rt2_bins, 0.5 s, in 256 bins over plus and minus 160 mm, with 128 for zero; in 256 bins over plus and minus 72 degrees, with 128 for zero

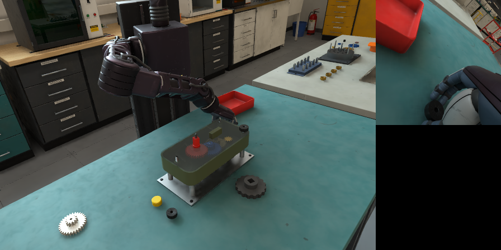R 312 116 13, 0 0 -100, 15 99 0, 30, tips 12 17 104, 20 59 106, 5 59 105, -8 36 47, -18 35 43. Camera 1030 -274 518, -81 29 -51, 37 93 -6

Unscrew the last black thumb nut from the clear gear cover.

0 129 128 146 128 128 127 145 128 129 128 128 128 127 128 128 128 128 127 132 128 127 132
